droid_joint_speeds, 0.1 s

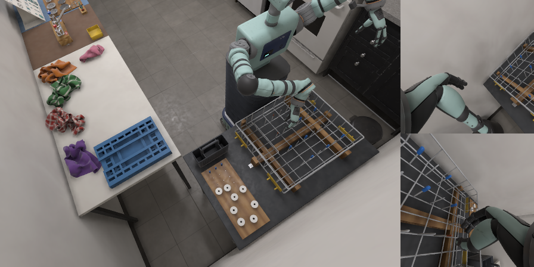R joints 107 56 -97 110 118 -124 147, 476 -218 1053, -20 -27 -94, 80 -60 0, 20, tips 13 23 104, 20 55 105, 5 55 105. L joints 139 69 -84 97 139 -111 94, 437 152 1366, 0 0 -100, -100 0 0, 81, tips 13 10 103, 18 -89 104, 3 -90 105. Torso joints 277. Base. Camera 773 -806 2101, -42 16 -89, 52 85 -10

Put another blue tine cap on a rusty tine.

[-0.15, 0.67, 0.02, 0.22, -0.20, 0.03, -0.27, 0.76, 0.000, 0.000, 0.000, 0.000, 0.000, 0.000, 0.000, 0.000, 0.000, 0.03, -0.01, 0.00, -0.02, 0.03, -0.03, 0.01, 0.00, 0.000, 0.000, 0.000, 0.000, 0.000, 0.000, 0.000, 0.000, 0.000, -0.009, 0.000, 0.000, 0.00]
